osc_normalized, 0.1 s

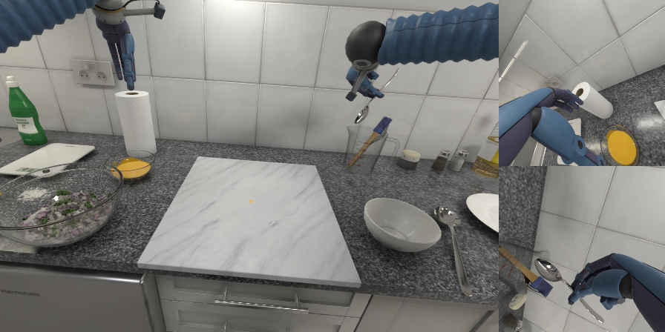R 643 -687 277, -9 -84 -53, 99 -11 0, 4, tips 14 33 144, 24 52 141, 6 52 143, -9 35 57. L 862 -28 284, 0 0 -100, -100 0 0, 116, tips 15 27 139, 23 -111 142, 6 -111 142, -10 -112 137. Camera 144 -42 400, 79 -38 -48, -41 -91 6

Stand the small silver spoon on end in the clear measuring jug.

[0.005, -0.086, -0.014, -0.033, 0.007, -0.034, 1.00, 0.000, 0.000, 0.000, 0.000, 0.000, 0.000, 0.000, 0.000, 0.000, 0.000, 0.000, 0.000, 0.000, 0.000, 0.000, 0.000, 0.000, 0.000, -1.00, 0.000, 0.000, 0.000, 0.000, 0.000, 0.000, 0.000, 0.000, 0.000, 0.000, 0.000, 0.000]
